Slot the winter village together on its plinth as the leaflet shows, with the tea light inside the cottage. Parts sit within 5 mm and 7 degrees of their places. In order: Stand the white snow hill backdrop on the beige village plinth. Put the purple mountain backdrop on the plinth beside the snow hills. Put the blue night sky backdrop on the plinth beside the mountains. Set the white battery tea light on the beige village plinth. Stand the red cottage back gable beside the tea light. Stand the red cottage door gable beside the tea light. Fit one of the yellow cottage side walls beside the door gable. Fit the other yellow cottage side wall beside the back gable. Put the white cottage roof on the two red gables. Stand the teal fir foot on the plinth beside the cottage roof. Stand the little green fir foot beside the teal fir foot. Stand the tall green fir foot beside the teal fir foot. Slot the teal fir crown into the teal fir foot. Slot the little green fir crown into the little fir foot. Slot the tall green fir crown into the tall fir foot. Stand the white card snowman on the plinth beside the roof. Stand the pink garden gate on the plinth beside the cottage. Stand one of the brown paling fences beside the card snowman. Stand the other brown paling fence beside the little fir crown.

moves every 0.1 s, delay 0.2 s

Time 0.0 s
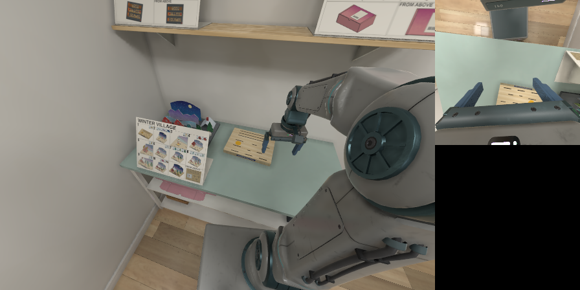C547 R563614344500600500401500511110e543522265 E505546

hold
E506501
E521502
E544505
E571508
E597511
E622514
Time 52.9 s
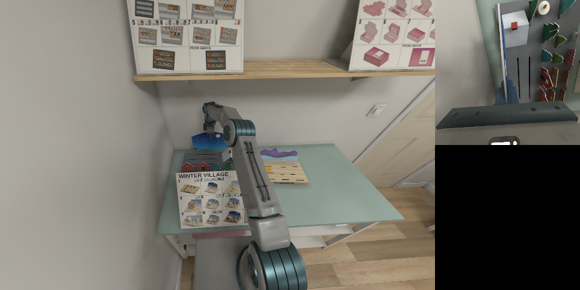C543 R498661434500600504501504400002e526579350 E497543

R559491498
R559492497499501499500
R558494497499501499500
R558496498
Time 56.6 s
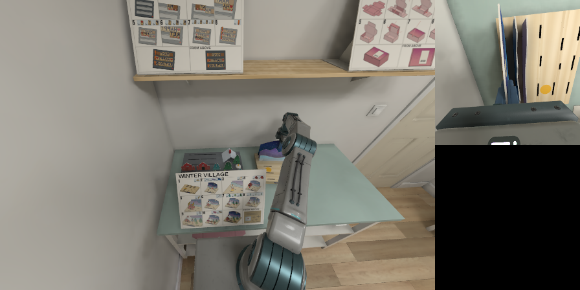C543 R609677429500600501495501400010e578598348 E497543

hold
hold
hold
R500500500500500500518
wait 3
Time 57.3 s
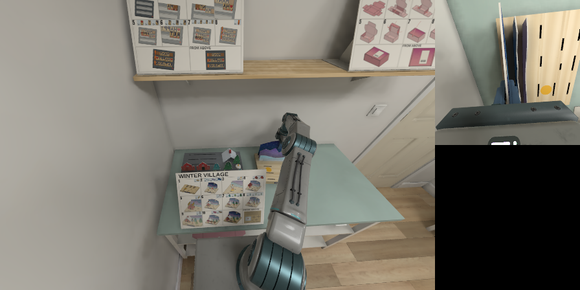C543 R609678428500600501495501400006e578598347 E497543

hold
hold
hold
hold
hold
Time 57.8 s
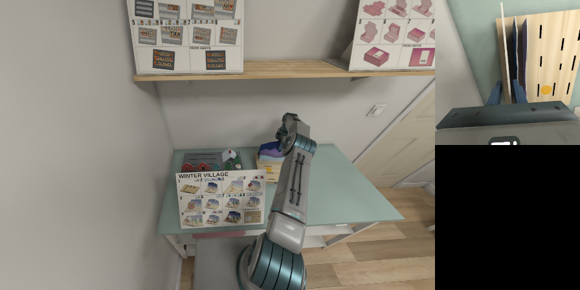C543 R609678428500600501495501400024e578598347 E497543

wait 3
R500499502501500500500
R500499504502500500500
R500499505502500500500
R500500505502500500500
R500500504502500500500
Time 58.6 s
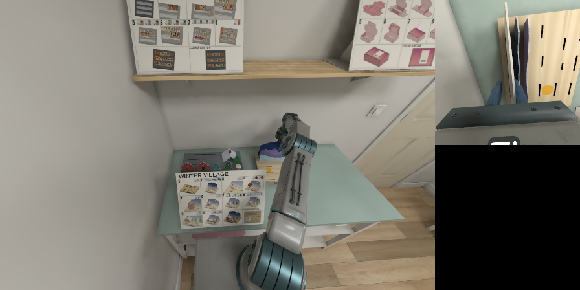C543 R609678430501600503495503400024e578598348 E497543

R500500502
hold
hold
R500500501
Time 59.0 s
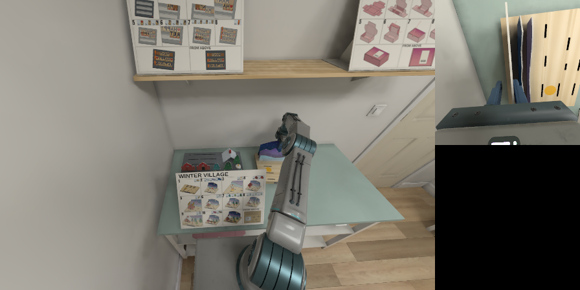C543 R609678431501600505495505400024e578598348 E497543

hold
hold
hold
R500500500501500500500
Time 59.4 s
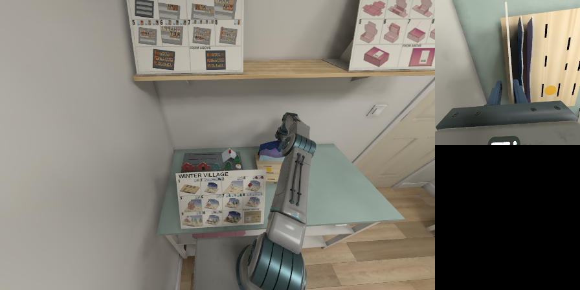C543 R609678431501600505495505400024e578599348 E497543

R500500501
hold
hold
hold
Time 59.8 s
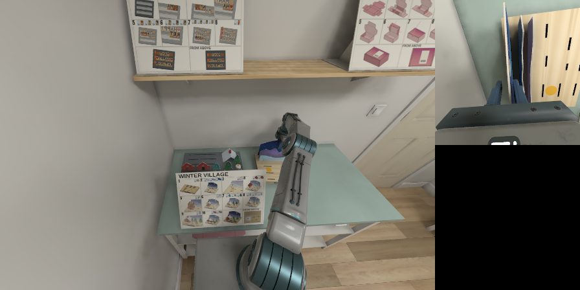C543 R609678431501600506495506400024e578598348 E497543

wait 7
R500500496498500500500
R500500492496500500500
R499500493
hold
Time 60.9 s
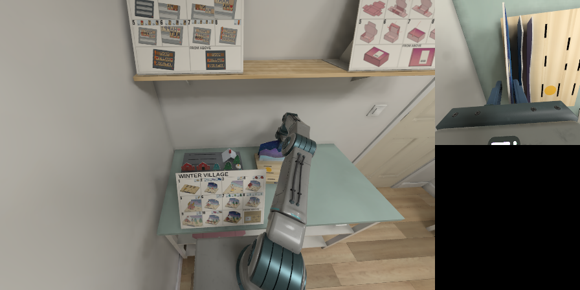C543 R609678430500600503495503400024e578598348 E497543

hold
hold
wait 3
R500488500500500500524
R499475500
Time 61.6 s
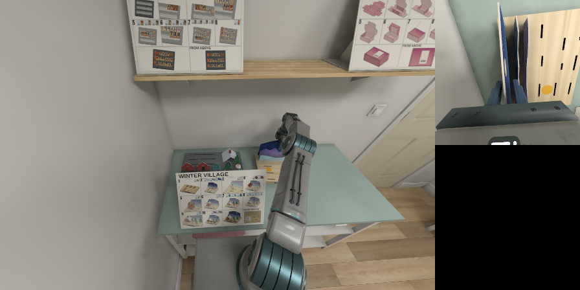C543 R609678429500600502495502400024e578598347 E497543

R495459499
R488454498500502500500
R478459498500513500500
R468473497499525501500
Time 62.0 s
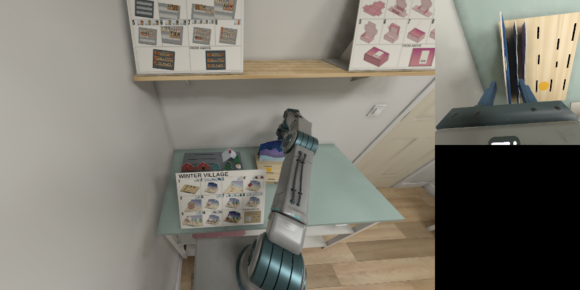C543 R607666429501600503495503400048e577589346 E497543

R458485495499532501500
R452492494499534501500e476469494
R447497490499534500500e475469492
R445501486499535500500e472470492
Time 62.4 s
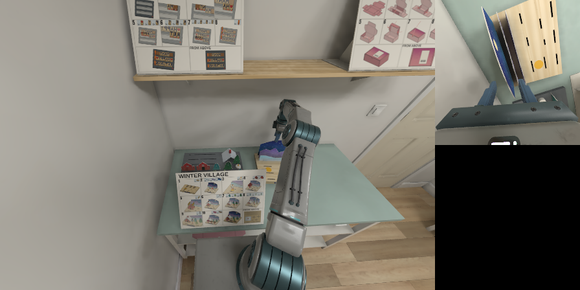C543 R593656428501600502461502408048e568576343 E497543

R445506482499534501500e469471491
R446510478500533501500
R449514475500531501500
R450517474500529501500
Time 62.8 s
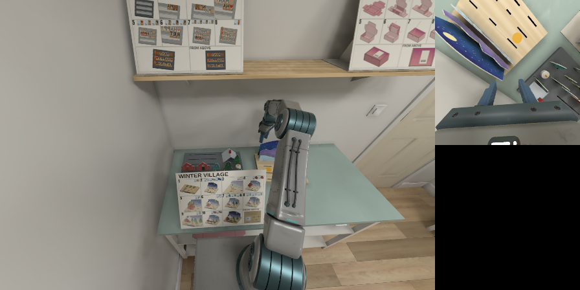C543 R574656423501600501426501433048e559567341 E497543

R451518473499528501500
R452520472499527501500
R457522474500524501500
R465525479500520501500
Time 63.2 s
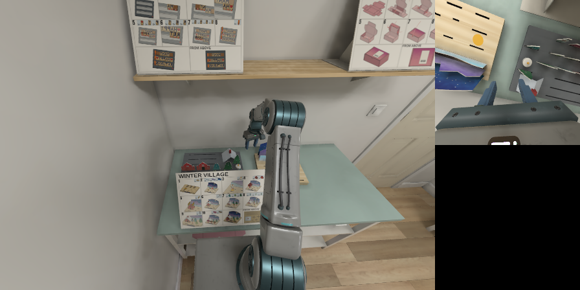C543 R550664411500600500403500474048e543557337 E497543

R479526488500513501500
R492524495
R499514499
R500505500
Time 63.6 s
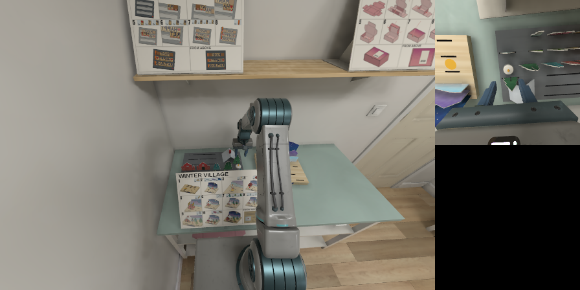C543 R538674404500600501400500498048e537558338 E497543

hold
hold
hold
R501510501
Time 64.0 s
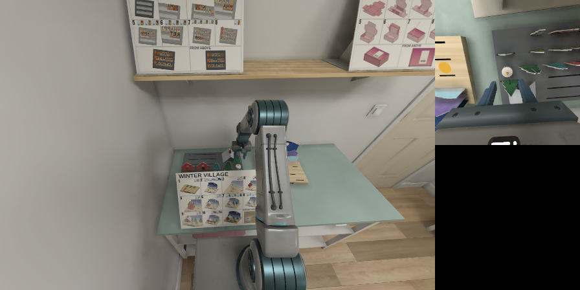C543 R538677404499600501400499498048e537558338 E497543

R500522502
R500532501
R500534501
R500534500
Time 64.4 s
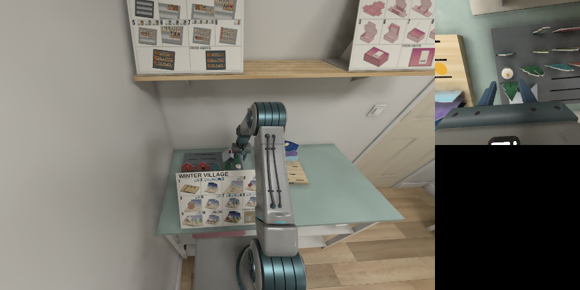C543 R538684404499600500400499498048e537563342 E497543

R500532500
R500525500
R500517500
R500509500500500500500
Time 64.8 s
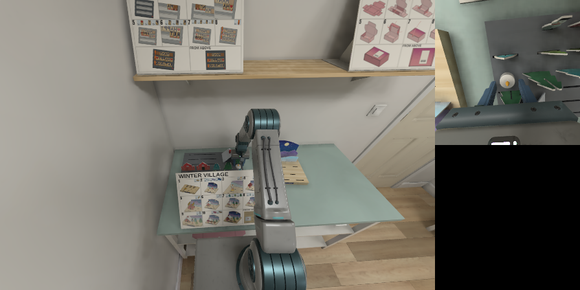C543 R538697404500600500400500498048e537571347 E497543

hold
hold
hold
R500499500500500500460
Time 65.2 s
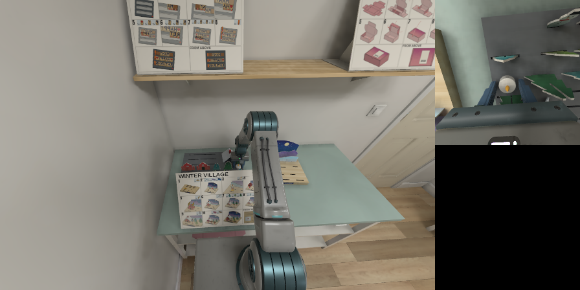C543 R538699405500600500400500498048e537573348 E497543

R500500500500500500460
R500500500500500500460
R500500500500500500490
R500500500500500500490
R500500500500500500490
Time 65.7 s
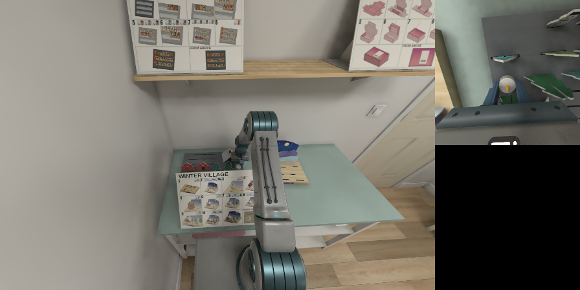C543 R538699405500600500400500498033e537573348 E497543

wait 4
R501490500
R503480500
R516473498500503500500
R531476495500506500500
R544483494500509500500
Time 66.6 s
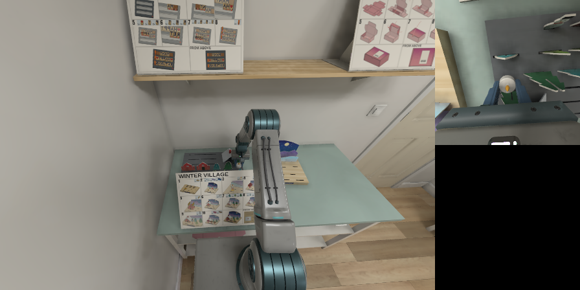C543 R540693404500600500400500499033e539568345 E497543

R551492493500510500500
R553497493499511500500
R554497494500511500500
R554496494500511500500
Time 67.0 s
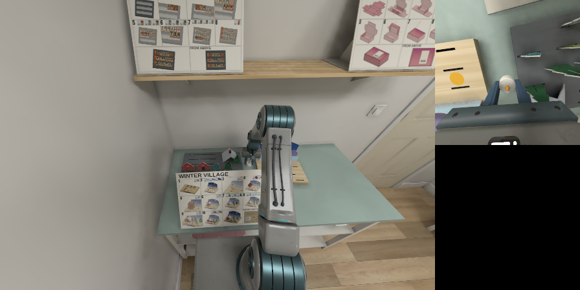C543 R560688401500600500401500513033e549565342 E497543

R553498493500511499500
R549504493499510499500
R542510494500509500500
R526516496500505500500
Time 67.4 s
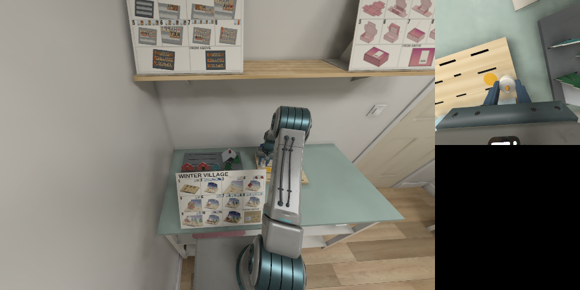C543 R581688398500600500404500528033e559566341 E497543

R511518499
R500512501
hold
R500500499
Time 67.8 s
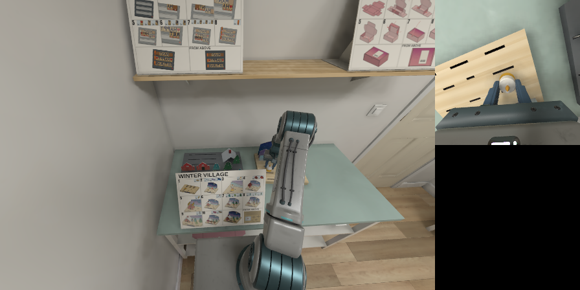C543 R588694397500600500405500532033e563571342 E497543

hold
hold
hold
R501502500
R502505500
